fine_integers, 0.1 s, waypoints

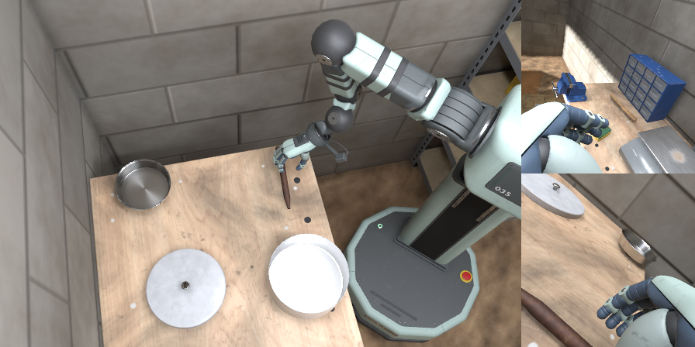R 220 -494 62, 23 3 -97, 65 -75 13, 34, tips 13 16 105, 18 62 106, 3 63 105, -10 63 102. L 407 63 496, 49 -73 -48, -77 -62 16, 81, tips 13 10 103, 18 -89 104, 3 -89 105, -11 -90 102. Camera 794 -262 1320, -37 -21 -91, -54 84 3
21956,-49397,6229,28706,10838,3454,3396,1278,1587,10458,1762,6227,10565,340,6261,10518,-1040,6312,10231,40707,6346,49573,21238,-8952,11437,8060,1260,1027,10332,1775,-8897,10428,337,-8946,10526,-1057,-9014,10208

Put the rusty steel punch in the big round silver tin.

22716,-50722,3266,29440,10896,2043,3434,1291,1555,10462,1759,6247,10568,344,6270,10516,-1043,6294,10227,40861,6348,49509,21227,-8947,11439,8060,1259,1027,10332,1776,-8897,10428,337,-8946,10526,-1057,-9014,10208
